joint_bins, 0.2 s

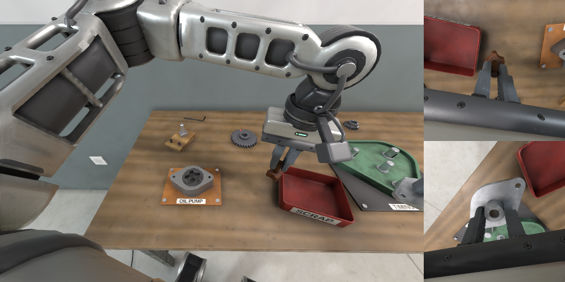R joints 116 73 -103 117 -77 98 -120, 364 -315 965, 0 0 -100, 27 96 0, 29. L joints 109 6 -95 98 -72 85 -90, 352 -52 950, 0 1 -100, 0 100 1, 12. Torso joints 333. Base. Head 19 44. Camera 118 26 1210, 68 23 -70, 32 -95 0

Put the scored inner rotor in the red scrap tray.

129 128 129 127 129 129 128 1 125 96 128 88 129 131 120 0 126 128 128 128 128 128
